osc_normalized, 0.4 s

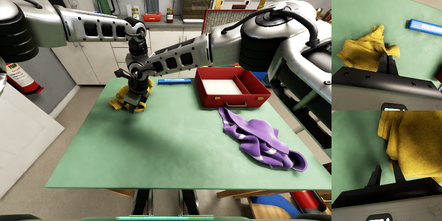R 454 142 40, 9 33 -94, 97 -26 0, 32. L 586 102 96, 14 0 -99, 0 -100 0, 4. Base. Head 0 49. Camera 118 0 402, 66 0 -75, 0 -100 0

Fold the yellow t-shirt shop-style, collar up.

[0.008, 0.000, -0.090, -0.004, 0.002, 0.001, 0.41, 0.000, 0.000, 0.000, 0.000, 0.000, 0.000, 0.95, 0.000, 0.000, 0.000, 0.000, 0.000]
